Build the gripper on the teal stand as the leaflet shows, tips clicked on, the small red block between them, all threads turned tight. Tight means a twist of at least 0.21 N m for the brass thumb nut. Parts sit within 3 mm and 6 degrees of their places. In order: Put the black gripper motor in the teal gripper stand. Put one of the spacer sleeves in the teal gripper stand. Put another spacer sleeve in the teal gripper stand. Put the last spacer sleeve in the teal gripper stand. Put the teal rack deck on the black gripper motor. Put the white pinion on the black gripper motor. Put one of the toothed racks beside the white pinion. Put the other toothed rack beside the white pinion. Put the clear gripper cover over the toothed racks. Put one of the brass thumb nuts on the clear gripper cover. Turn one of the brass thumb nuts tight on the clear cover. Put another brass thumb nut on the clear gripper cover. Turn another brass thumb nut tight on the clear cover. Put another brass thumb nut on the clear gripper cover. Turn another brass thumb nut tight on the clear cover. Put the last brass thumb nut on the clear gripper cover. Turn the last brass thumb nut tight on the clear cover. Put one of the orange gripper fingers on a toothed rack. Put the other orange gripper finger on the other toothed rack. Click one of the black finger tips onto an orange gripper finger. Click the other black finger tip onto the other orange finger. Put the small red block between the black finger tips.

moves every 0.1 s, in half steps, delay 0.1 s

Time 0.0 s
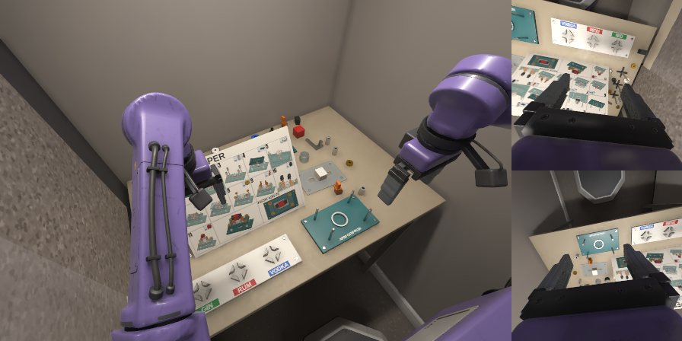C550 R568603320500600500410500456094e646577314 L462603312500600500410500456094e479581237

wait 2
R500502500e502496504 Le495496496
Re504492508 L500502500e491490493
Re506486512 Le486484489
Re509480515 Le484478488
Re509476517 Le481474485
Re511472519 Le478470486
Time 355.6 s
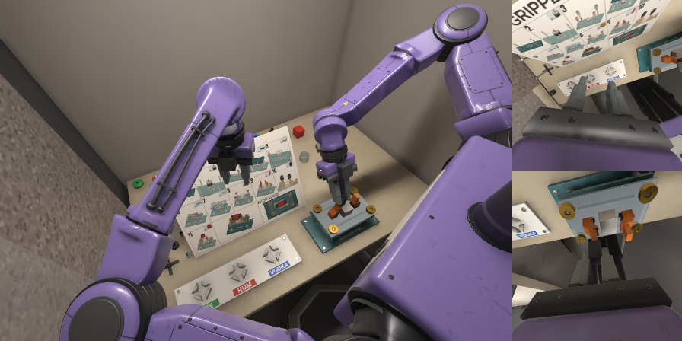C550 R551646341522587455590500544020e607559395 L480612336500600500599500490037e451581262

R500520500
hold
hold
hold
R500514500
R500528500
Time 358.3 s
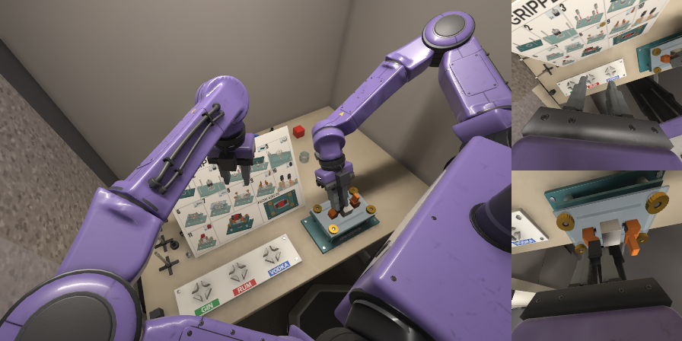C550 R551654341522587455590500544020e604563396 L480611336500600500599500490037e458557256

R498504501500500500510 L470528475500432500500
R498502501 L456542462500398500500
R500494500 L450548454500384500505
R500466500 L450550450500376500500e499498447
R499440508503500500500 L451550449501374502500e499502450
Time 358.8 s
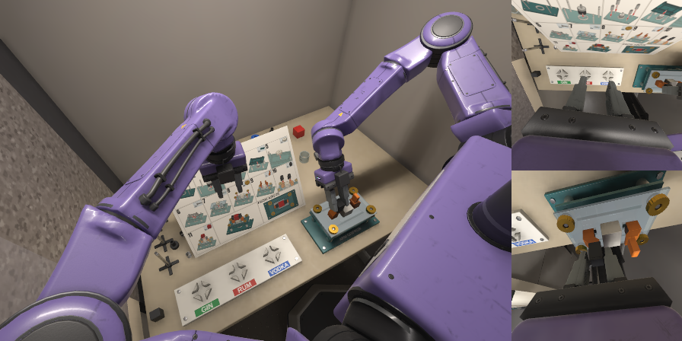C550 R551654341522587455590500544030e604563396 L474618331500600499592500538039e458556249

R490432541507500503500 L451552449501372502500e500504451
R481440577512500506500 L450552450501372502500e502502454
R474458609516500508500 L448552451500372500500e503502456
R470470624519500509500 L448552451500372500500e504502460
R468478631520498508500 L449552453500372500500e505500465
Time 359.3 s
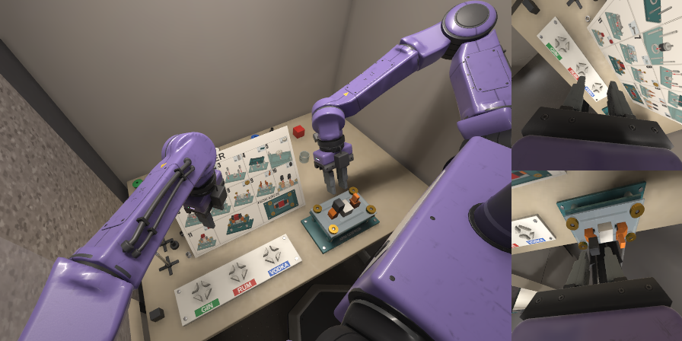C550 R548643352519590460590500544030e611557394 L463628320500600500523500597042e458556238

R466480632521498509500 L450552450500374500500e506500467
R466480632521500509500 L448552451500374500500e506500471
R467480634521500509500 L449552448500372500500e506500474
R469480632521500509500 L450552450498372501500e507498478
R470480634521500509500 L448552451498372501500e506498481
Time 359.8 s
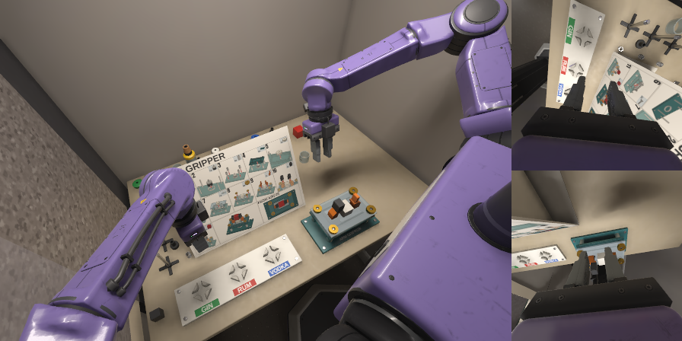C550 R541638379513596473590500544030e613555393 L452640310500600500435500576042e459557231

R467480634521500509500 L448552451500372500500e505496487
R467480634521500509500 L448552451500372500500e506494491
R467480634523500508500 L450550450501374502500e505492494
R468480631523500508500 L450552450501374502500e506492498
R470480624521500509500 L448550451505372504500e506490498
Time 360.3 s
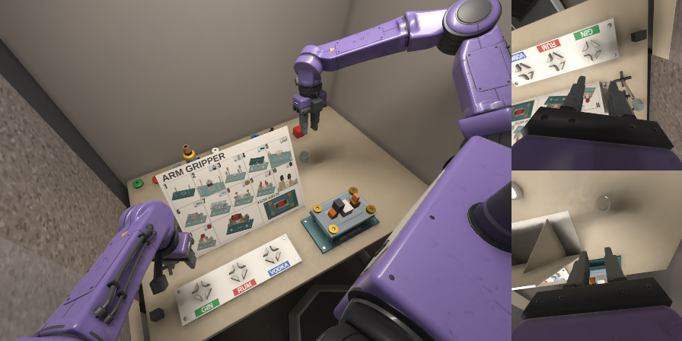C550 R534633407506599487590500544030e609555392 L441651299500600500400500492042e460556228

R474484609519500509500 L447552452507372507500e506486505
R480494583515500507500 L445550450509372509500e508482514
R486506556511498505500 L445550450508374511500e506478530
R493510532 L444550449506374513500e505476548
L446550448505374514500e502476565
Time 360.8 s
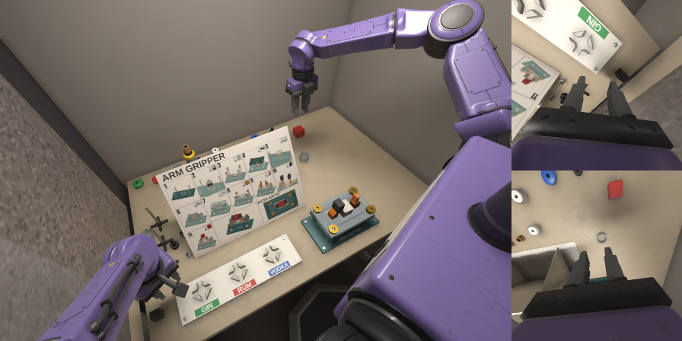C550 R529631428501600499590500544030e603557393 L430662289494600502448499414042e461553230

L450548450503380515500e501482578
L453542455500392514500e499490579
L465532464499414513500
L473522472499438508500
L484514484499464506500
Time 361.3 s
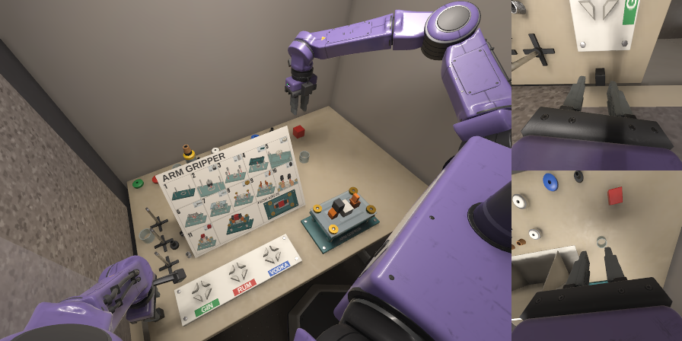C550 R529632430500600500590500544030e602557393 L420672279485599495529499404042e461550244

L493506493
hold
hold
L502500499500500500500
hold
L500500500
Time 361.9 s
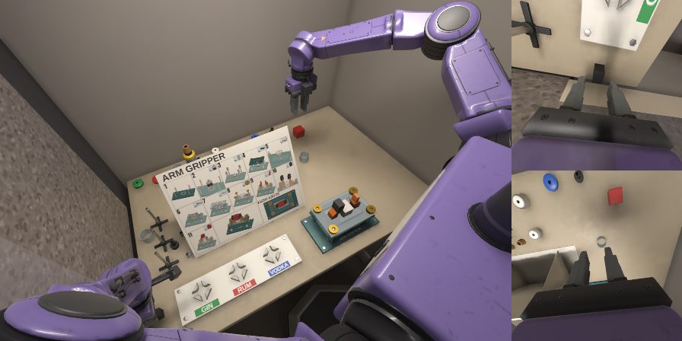C550 R529632430500600500590500544030e602557393 L418674277484598492544500410042e461550249

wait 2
L502522499500496500500
L503542498500494500500
L503552498500494500500
L502546499
L500530500e489520508
hold
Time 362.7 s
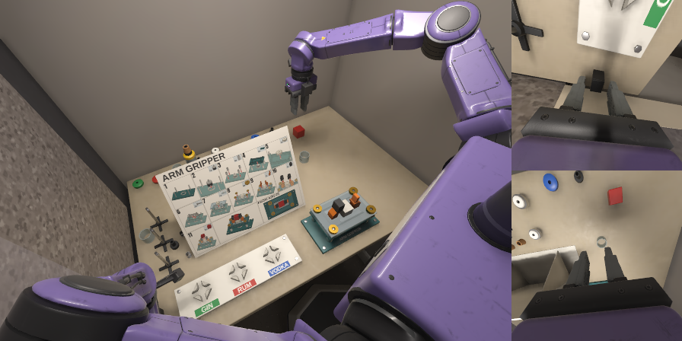C550 R529632430500600501590500544030e602557393 L418681276484598491547500412042e459554253

hold
L502500499500500500460
L502500499500500500460
L500500500500500500461
L500500500
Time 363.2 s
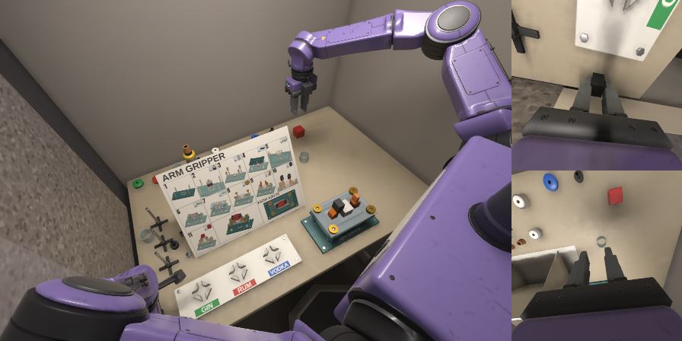C550 R529632430500600501590500544030e602557393 L418683276484598491547500412020e458556253

hold
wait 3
L513472508500512497500
L532446517502528496500
L562434532503556493500
L591440546500580490500e528458446
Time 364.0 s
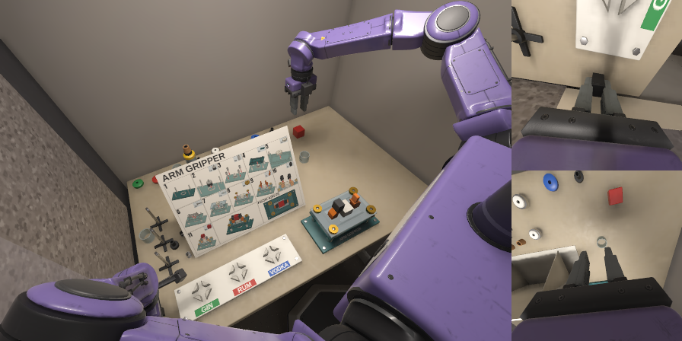C550 R529632430500600500590499544030e602557393 L420679278485599493541500409020e460553251

L611452556501600487500e520472445
L619462561498610487500e512486448
L623466563497612485500e504496458
L624468561494614485500e499504471
L626468560492614486500e496506488
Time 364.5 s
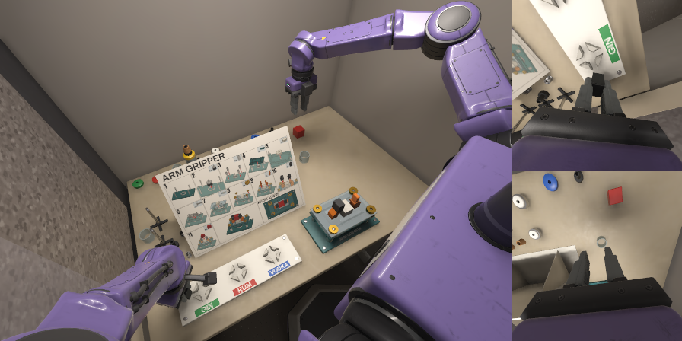C550 R529632430500600500590500544030e602557393 L442669289491600501474499403020e464546241

L625468559492614489500e495506506
L623466560493614493500e495504521
L623466560495614496500e496502532
L623468560498614497500e498500543
L623468560498614497500e500500552
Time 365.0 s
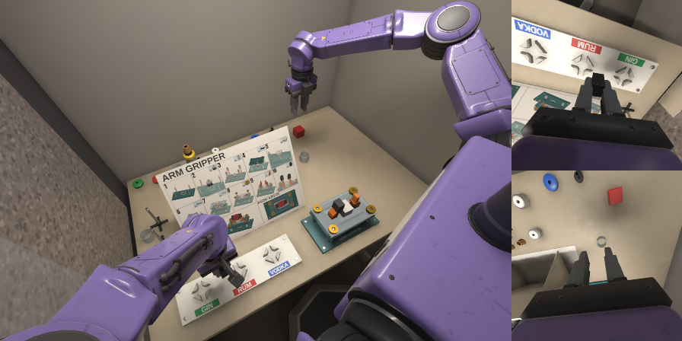C550 R529632430500600501590499544030e602557393 L468661301499600500411499455020e464547243

L623468560499614498500e503502559
L623468560500614497500e506504567
L623468560500614497500e508506573
L623466560500614497500e512508580
L623466560500614497500e516512584
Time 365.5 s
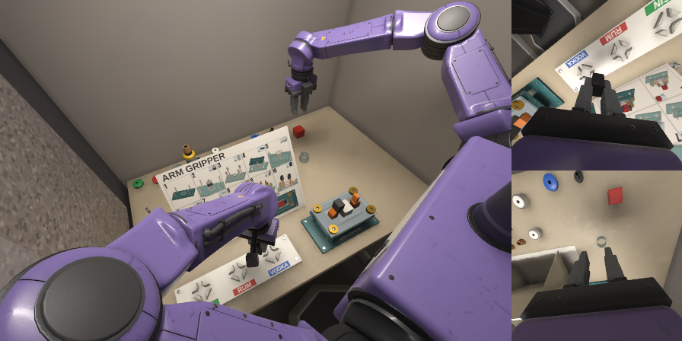C550 R529632430500600501590499544030e602557393 L493655314499600499407499536020e465546256

L624466561500614497500e518516588
L624468561500614497500e522522590
L624468561501614494500e524530589
L626468560500614490500e522538587
L626466560501614487500e524546586
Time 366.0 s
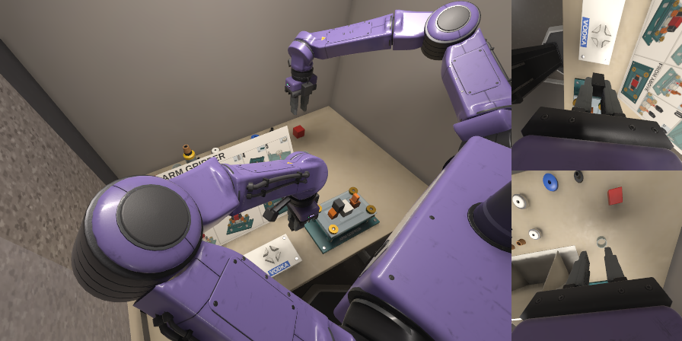C550 R529632430500600501590499544030e602557393 L519647327499600499464500593020e470549275

L628466559500612483500e529554590
L628468559497612482500e539560593
L626472558496612483500e554564597
R500500500 L624476554494612485500e567566595
L613480550494602487500e578560587
